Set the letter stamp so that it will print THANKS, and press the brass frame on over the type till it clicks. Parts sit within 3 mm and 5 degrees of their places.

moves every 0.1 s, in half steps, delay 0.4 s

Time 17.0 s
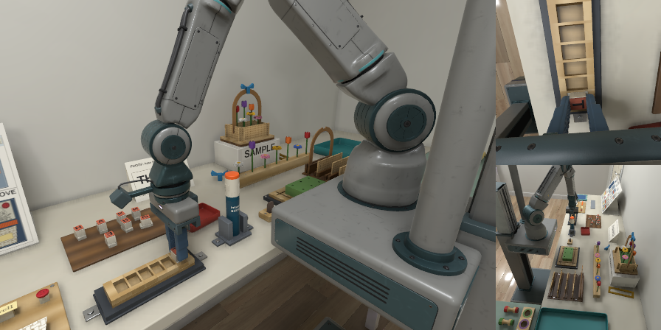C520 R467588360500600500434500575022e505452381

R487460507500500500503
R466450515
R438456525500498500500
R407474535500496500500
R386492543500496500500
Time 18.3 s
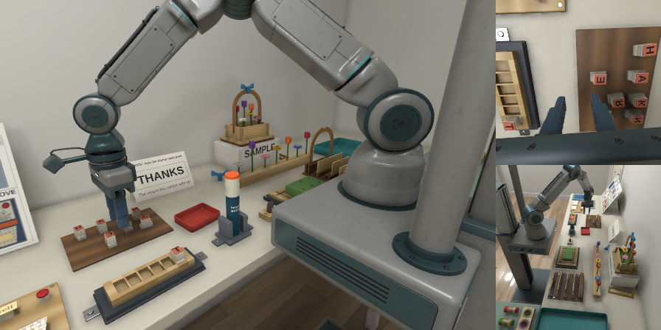C520 R433577373500600500430500571035e496464393

R463538511
R484530503
R496516501
hold
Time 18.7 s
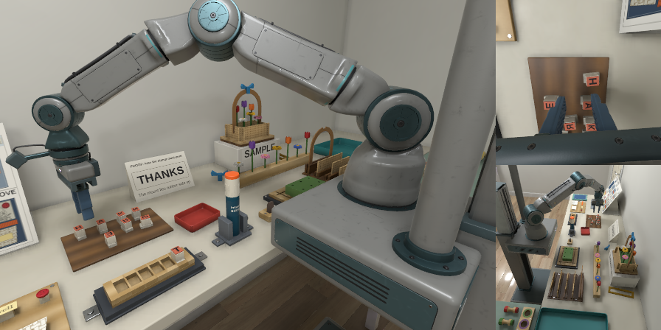C520 R408579382501600499428501569035e485483395

hold
hold
hold
hold
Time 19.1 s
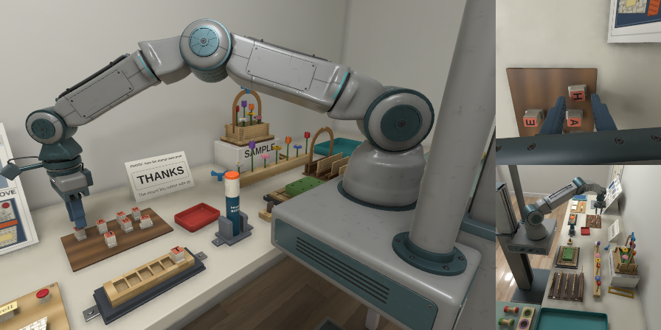C520 R401586385500600500427500568035e482491395

R500504500
R500508498
R500512498
R500510498500498500500
R500512500
R500512500
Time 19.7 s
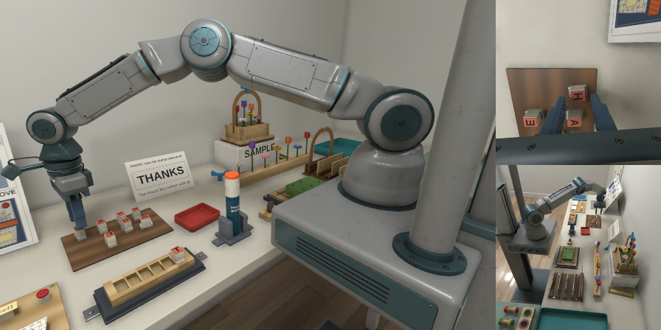C520 R401586384500600500427500568035e482491395

R502512500
R502512500
R502512500
R500508500
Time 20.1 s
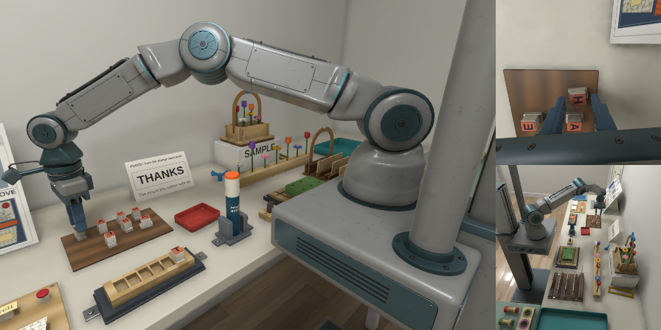C520 R401588384500600500427500568035e481493395

hold
hold
R500500502500500500482
hold
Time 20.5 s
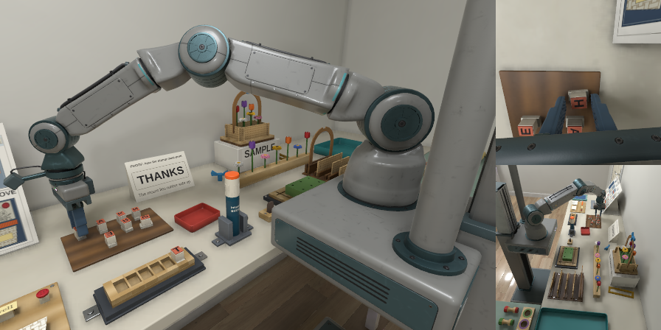C520 R402590384500600500427500568035e481494395

hold
hold
R500498500
R500488500
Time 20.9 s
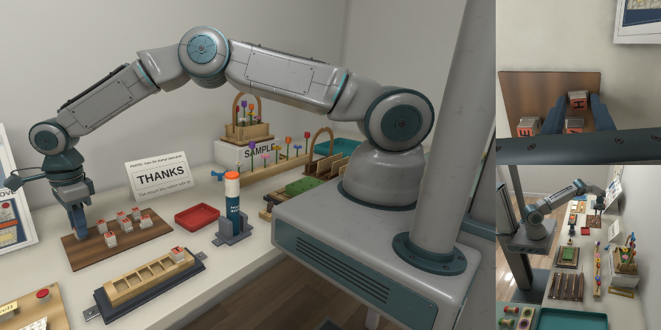C520 R401591384500600500427500568021e481495395

R502470500
R507448496500506500500
R513434493500514500500
R528440486500538500500
R545460479500564500500
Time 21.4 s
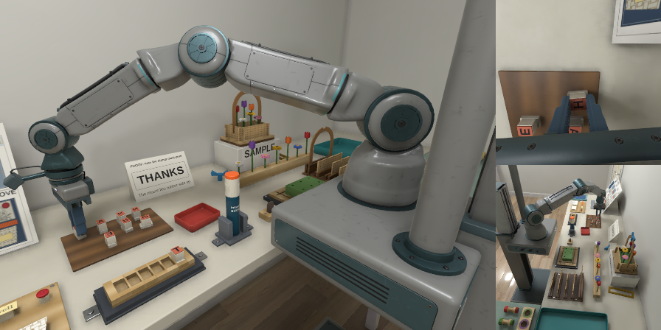C520 R401591384500600500427500568021e481494395

R556482475500582500500
R556492475500588500500
R555498477500592500500
R554500475498592500500
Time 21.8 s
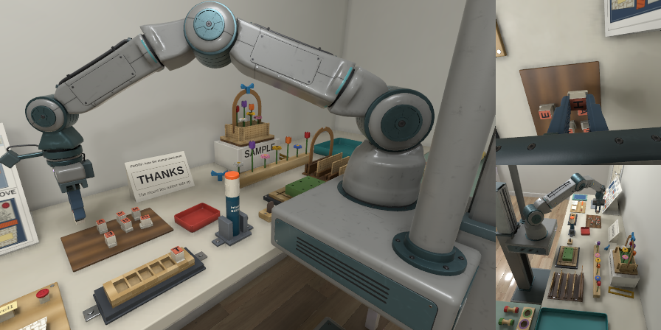C520 R405578382500600500440500580021e484484394

R554500475498592500500
R554500475500592500500
R554500475500594500500
R554500475500592500500
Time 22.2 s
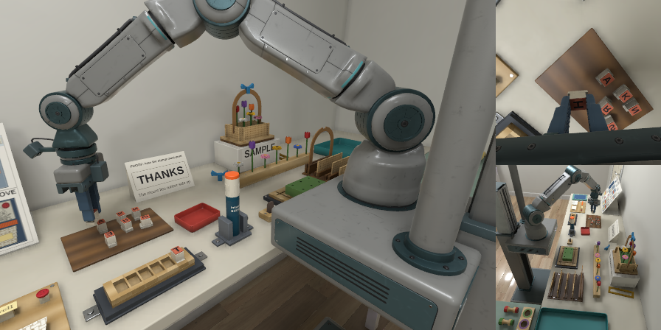C520 R417577377500600500499500600021e490472388

R555498477498592500500
R554498475498592500500
R554500475500592500500
R554500473500592500500
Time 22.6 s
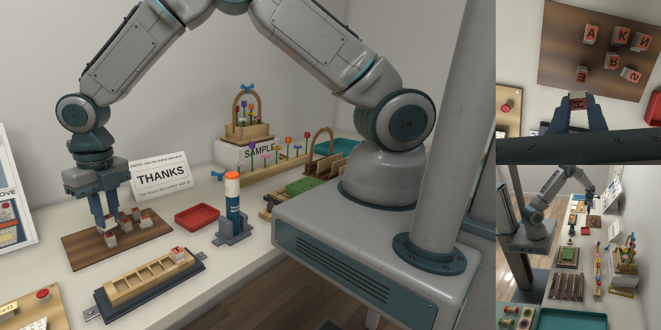C520 R426577373500600500553500585021e496463380

R554500475500592500500
R556498475500592500500
R554500475500592500500
R554500475500592500500
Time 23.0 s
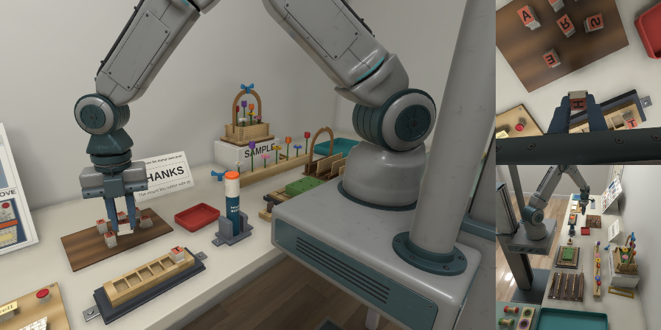C520 R439577367500600500596500527021e501457371

R560504474500586500500
R566506471500576500500
R552514475500550500500
R533518483500524500500
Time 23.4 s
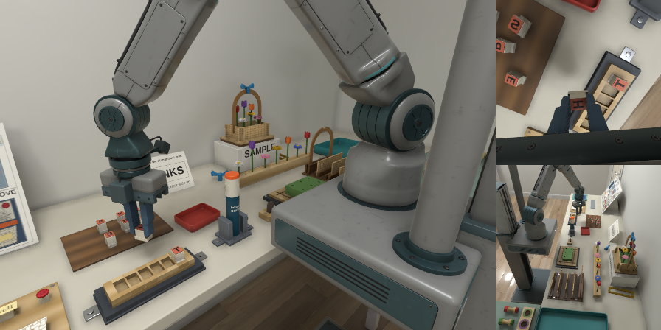C520 R449577363500600500596500471021e508452361

R515516493
hold
hold
R500500502
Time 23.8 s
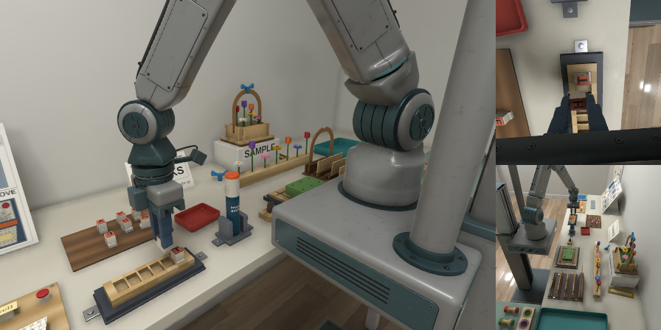C520 R461578357500600500568500427021e514449353

hold
R498502498
R497502494
R497506494
R497508496
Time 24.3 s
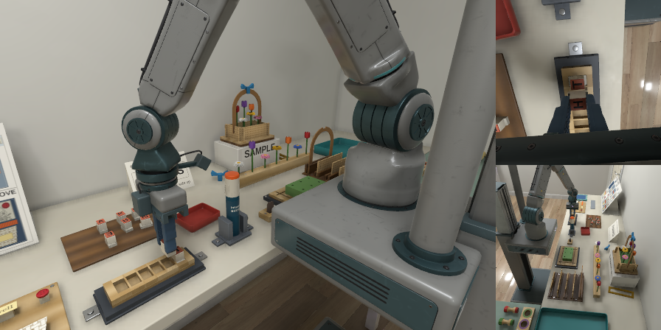C520 R462580357500600500566500425021e514450353

R498512500
R500512500
R500512500
R500510500
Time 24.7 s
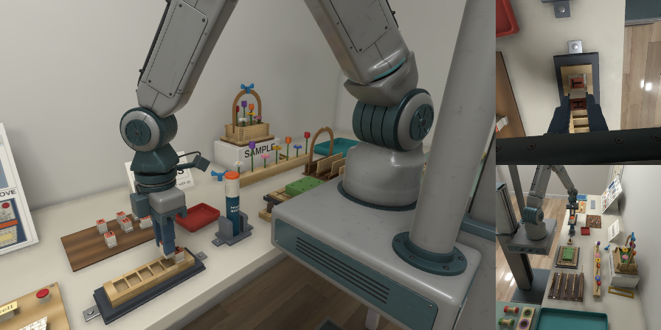C520 R462581356500600500566500425021e514451352

R500510500
R500512500
R500512500
R500512500
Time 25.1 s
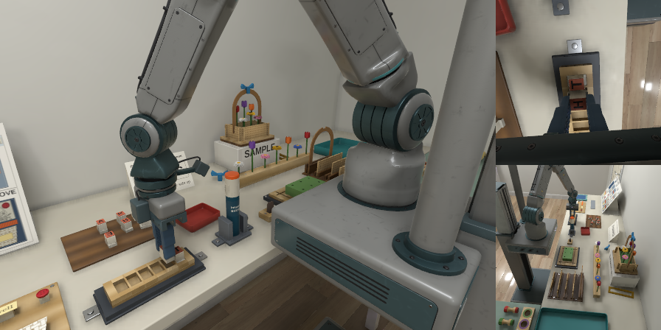C520 R462583356500600500566500425021e512452352

R500512500
R500512502
hold
hold
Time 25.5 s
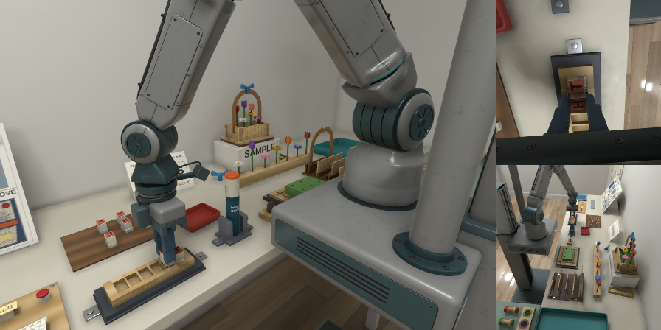C520 R462586356500600500566500425021e511453352

hold
hold
hold
R502502500500500500511
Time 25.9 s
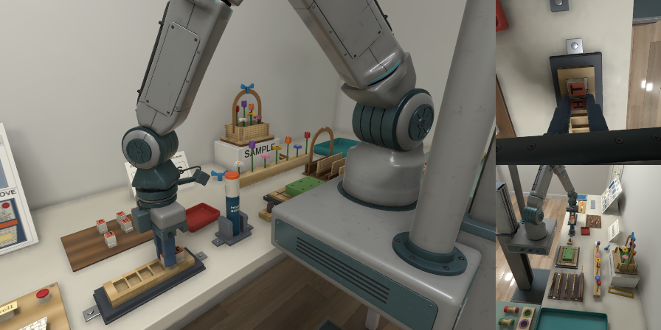C520 R462588356500600500566500425021e509455352

hold
hold
hold
R498494500
R498480500
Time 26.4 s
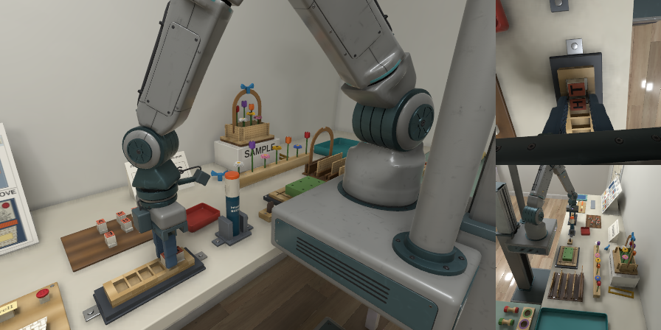C520 R462588356500600500566500425032e509455352

R491464506
R479450516500500500503
R457452531
R434470548
R414488562
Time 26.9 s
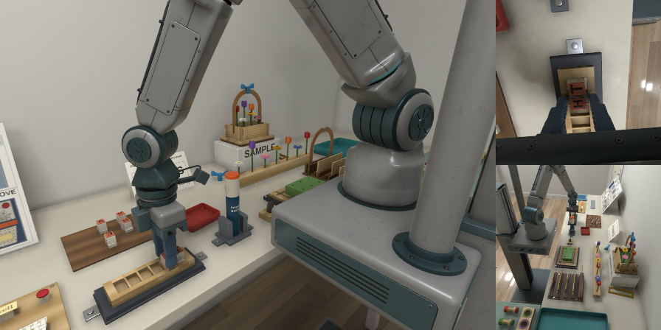C520 R462587356500600500566500425032e510454352

R404498570
R398498573
R398500573
R398500573
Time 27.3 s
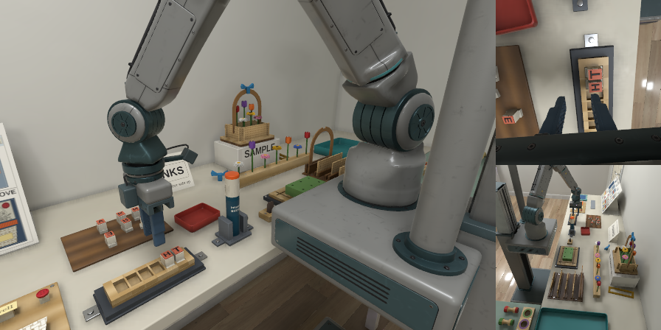C520 R454578361500600500566500425035e511452355

R400502573
R409508565
R426522551
R448534535
